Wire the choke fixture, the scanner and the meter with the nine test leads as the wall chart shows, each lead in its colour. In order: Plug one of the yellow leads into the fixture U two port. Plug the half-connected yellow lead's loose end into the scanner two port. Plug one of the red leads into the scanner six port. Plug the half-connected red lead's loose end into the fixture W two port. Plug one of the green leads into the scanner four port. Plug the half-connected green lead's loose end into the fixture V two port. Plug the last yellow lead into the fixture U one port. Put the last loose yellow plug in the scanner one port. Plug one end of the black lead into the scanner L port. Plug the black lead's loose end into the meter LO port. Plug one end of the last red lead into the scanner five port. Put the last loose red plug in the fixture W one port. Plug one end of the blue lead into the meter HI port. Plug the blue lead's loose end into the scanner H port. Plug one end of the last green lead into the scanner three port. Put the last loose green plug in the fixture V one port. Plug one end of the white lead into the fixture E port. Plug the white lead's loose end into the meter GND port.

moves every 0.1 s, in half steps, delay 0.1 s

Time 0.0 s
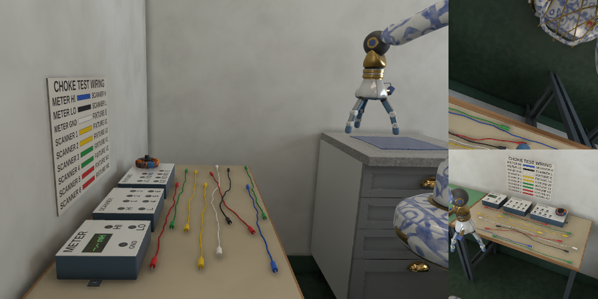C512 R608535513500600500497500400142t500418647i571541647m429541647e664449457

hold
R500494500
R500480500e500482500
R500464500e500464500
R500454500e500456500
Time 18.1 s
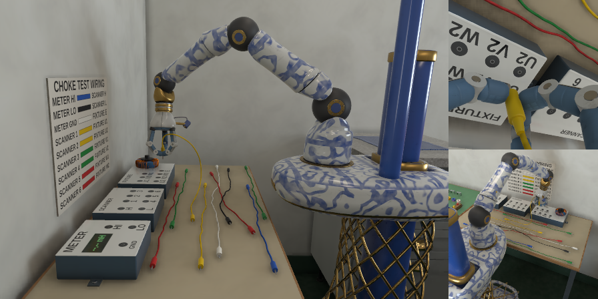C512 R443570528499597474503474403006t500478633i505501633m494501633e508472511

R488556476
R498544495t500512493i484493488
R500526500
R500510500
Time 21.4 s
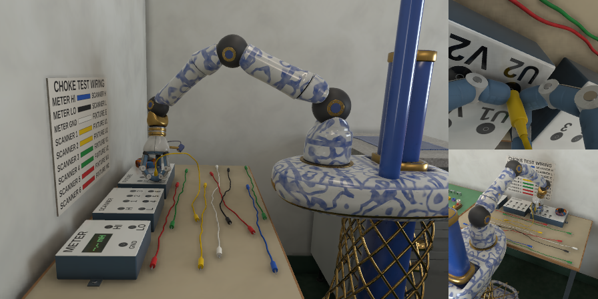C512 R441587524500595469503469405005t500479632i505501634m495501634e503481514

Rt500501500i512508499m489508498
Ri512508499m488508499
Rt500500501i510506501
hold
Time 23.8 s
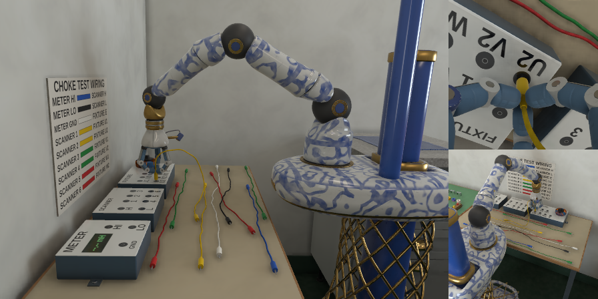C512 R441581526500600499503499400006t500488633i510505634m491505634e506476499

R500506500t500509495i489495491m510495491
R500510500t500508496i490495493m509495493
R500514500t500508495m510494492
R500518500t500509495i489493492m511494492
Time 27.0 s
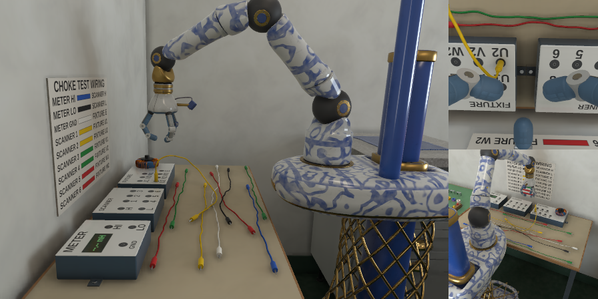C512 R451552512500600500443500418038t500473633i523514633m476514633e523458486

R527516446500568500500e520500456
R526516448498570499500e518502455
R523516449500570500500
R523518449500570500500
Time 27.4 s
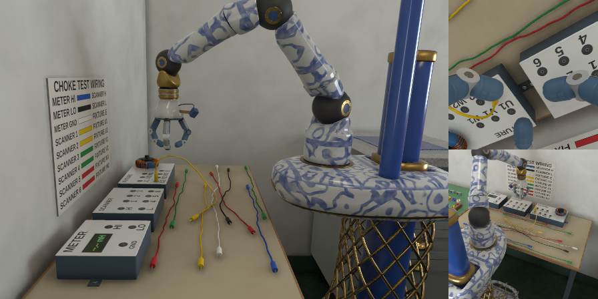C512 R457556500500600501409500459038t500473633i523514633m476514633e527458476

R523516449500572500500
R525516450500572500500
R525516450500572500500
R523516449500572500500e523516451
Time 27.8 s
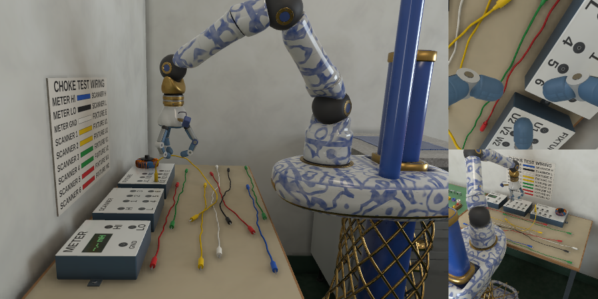C512 R462559489500600501401500513038t500473633i523514633m476514633e532460467

R523516451499572502500e523518449
R523520449501572503500
R524522452500570500500
R524528452500570500500
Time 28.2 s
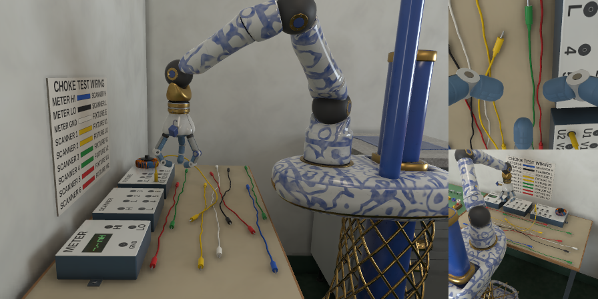C512 R467564478500600501422499563038t500473633i523514633m476514633e537464456

R522534453499570502500
R520542456501566503500
R519552462500566500500e512544454
R515560470500562500500
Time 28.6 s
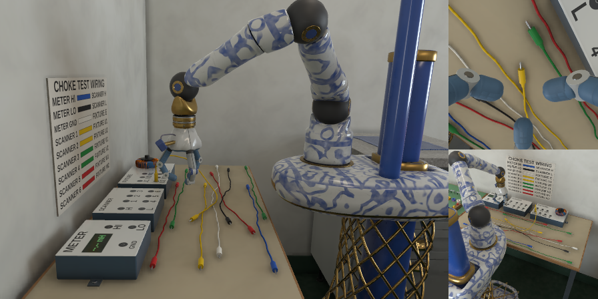C512 R472573468500600501465499594038t500473633i523514633m476514633e541472446

R509566478499554502500
R505566489499540502500
R501556498499524502500
R500542500499512502500
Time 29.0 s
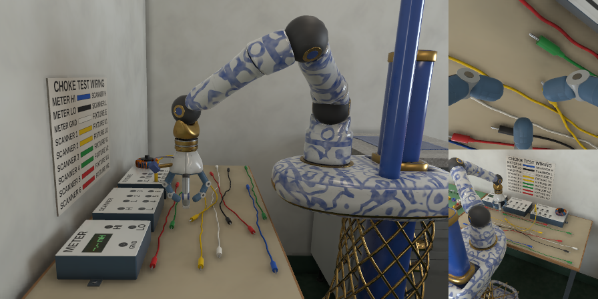C512 R473588465501600501496499600038t500473633i523514633m476514633e539481441

R500526500
hold
R499502502
hold
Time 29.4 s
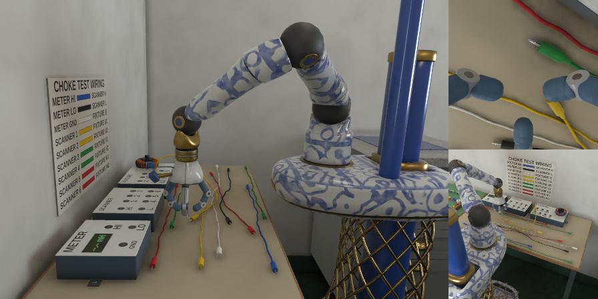C512 R473591465500600501497499600038t500473633i523514633m476514633e537482441

hold
R504500509
R507500521e500500500
R512500539500504500500
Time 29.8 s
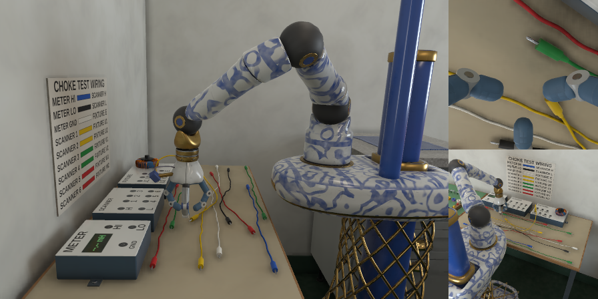C512 R474591467500600501497499600038t500473633i523514633m476514633e537482441

R514500547501514498500
R512500542500538500500
R510500530500560500500
R509498522500558500500
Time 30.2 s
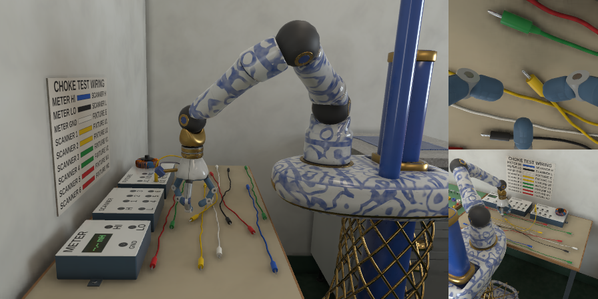C512 R477591476500600501524499597038t500473633i523514633m476514633e536482443

R506498523500544500500e498512495
R506500523501524498500e496508498
R508500520
R504500513
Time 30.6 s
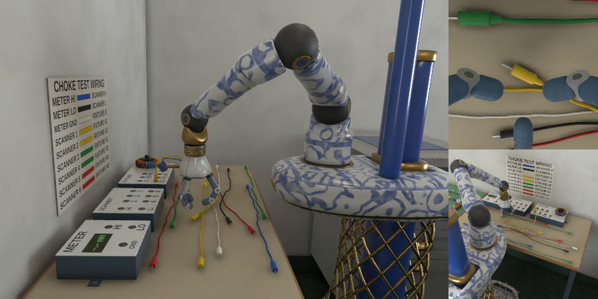C512 R478591481501600501544499590038t500473633i523514633m476514633e535483443

R500500504502500501500
hold
R500500500500500500500
hold
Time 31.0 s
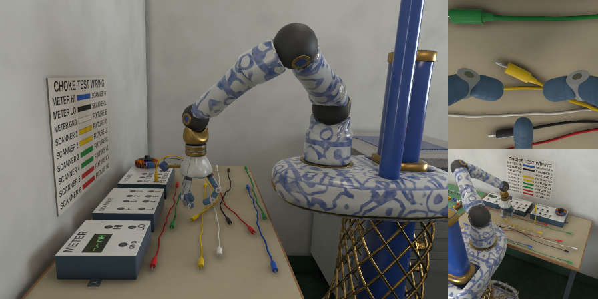C512 R478591481501600502545498590038t500473633i523514633m476514633e535483443

R500502500
R499506497
R498510499
R498510499
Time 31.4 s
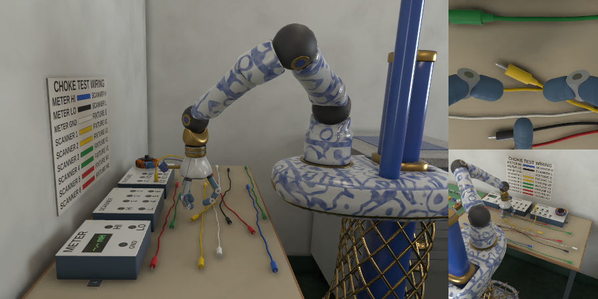C512 R478593481501600501545498589038t500473633i523514633m476514633e534484443

R500508500
R500508500
R500510500
R498510499
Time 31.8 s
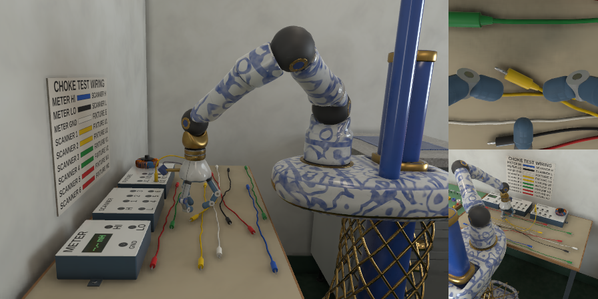C512 R478595481501600501545498590038t500473633i523514633m476514633e533485443

R498508499
R498508499
R498508499
R498508499
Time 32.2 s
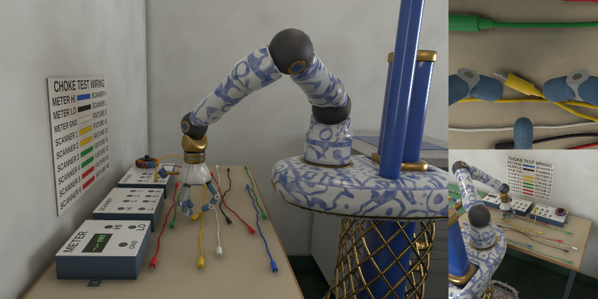C512 R478597481501600501545498589038t500473633i523514633m476514633e532486443

R500510500
R500510500
R500510500
R500510500
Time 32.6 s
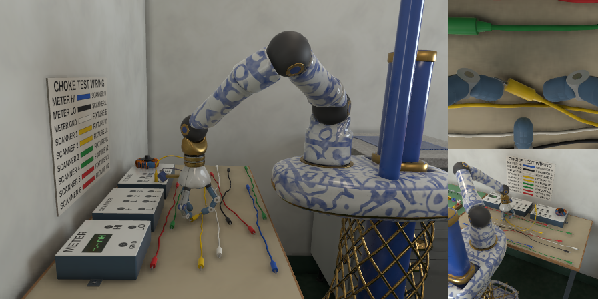C512 R478599481501600501545498589038t500473633i523514633m476514633e531487443

R500510500
R500510500
R500510500
R500510500
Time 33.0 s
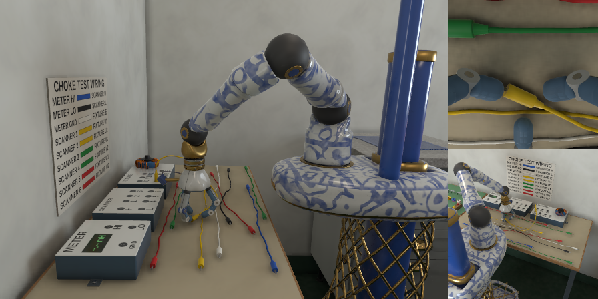C512 R477601481501600501545498589038t500473632i523514633m476514633e530489443

R502510501e498512495
R500500500
Re500494504
hold
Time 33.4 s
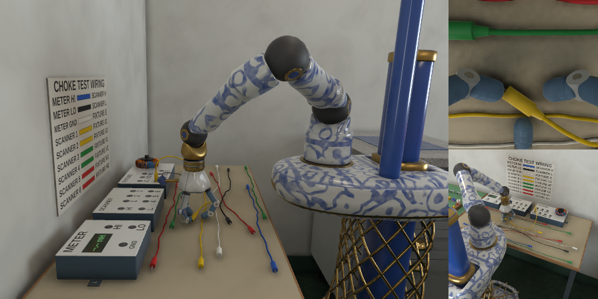C512 R477602480501600501545499589038t500473632i523514633m476514633e530489443

R501498503t500500501
hold
Rt500500501
hold
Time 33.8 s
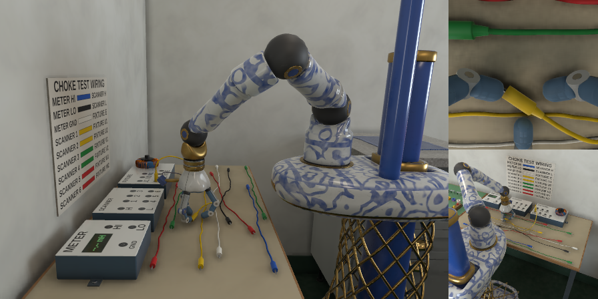C512 R477602481501600501545499589038t500473633i523514633m476514633e530488443

hold
hold
hold
hold
R503504504497500501500t500505500i496498500m504498500
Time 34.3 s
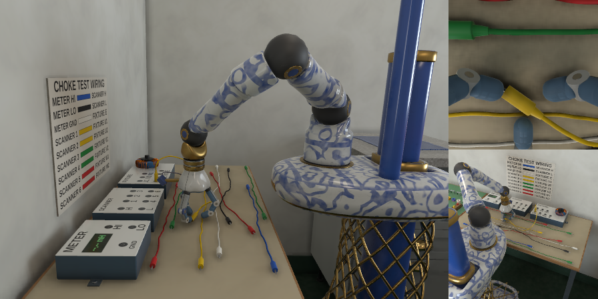C512 R477602481501600501545498589038t500473633i523514633m476514633e530488443

R503506504494502499500i496497500
R503508504495504493500i496497500m504497500
R503508504496504489500t500498500i496497500m504497500
R503508504494504490500i496498500m504497500
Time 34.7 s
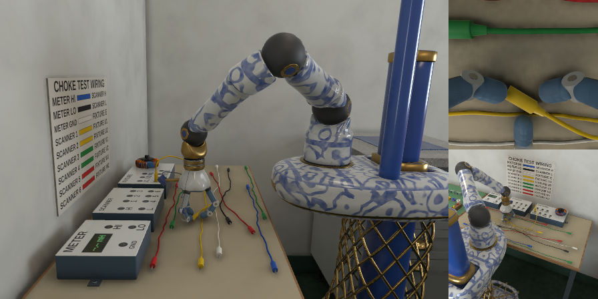C512 R478602481504600497546501589029t500478631i519511633m480511633e527488445

R502508501491504491500i495498500m504498500
R502506501493502492500i495498500m505498500
R502506501i496497500m505498500
R502506501500500500500i496497500m504498500
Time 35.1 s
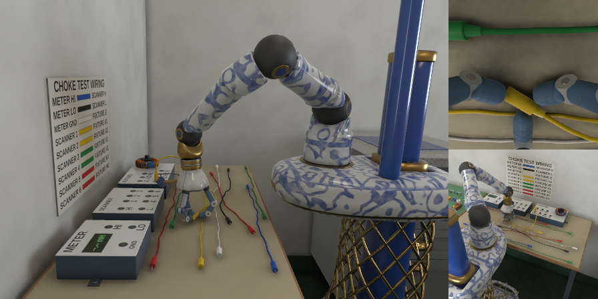C512 R478602481509599492548503588023t500475630i514509633m485509633e524489448

Ri496497500m504497500
R500506500499500502500t500500502i499500499m501499499
R500504500m500500499
R502496501
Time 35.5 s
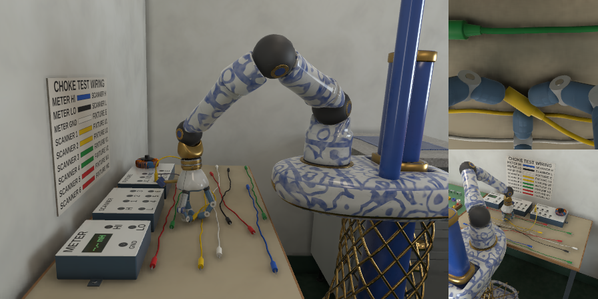C512 R478602481508599491548504588020t500475630i512507633m487507633e524488448

R502486501t500500502
R500478500
R500476500
R500486500
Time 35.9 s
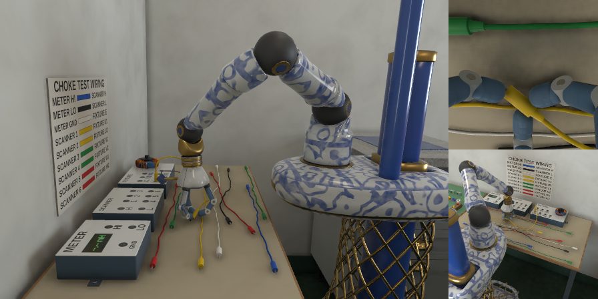C512 R478599481508599491548504588021t500475632i513507632m486507633e526485449

hold
hold
hold
hold
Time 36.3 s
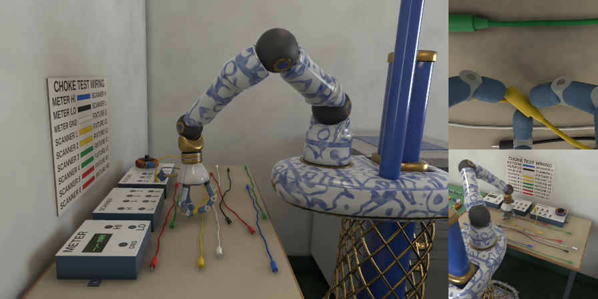C512 R478598481508599491548504588021t500475632i513507632m486507633e526485449

R501500498
hold
hold
hold
